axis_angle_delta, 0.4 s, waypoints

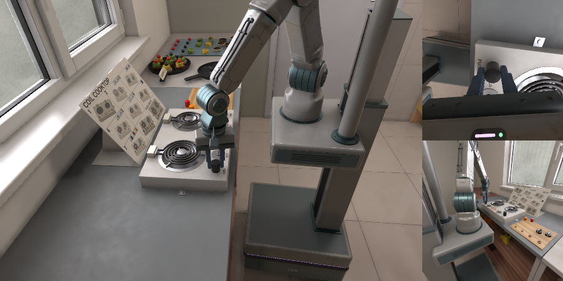R 342 354 87, 0 0 -100, 96 27 0, 27. Base. Camera 214 989 668, 17 -78 -60, -98 -18 -4

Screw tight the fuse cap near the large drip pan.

position: 0.0 -0.1 0.0; rotation: 0.00 0.00 -1.00 48.9; gripper: 2.4
base: 0.0 0.0 0.0
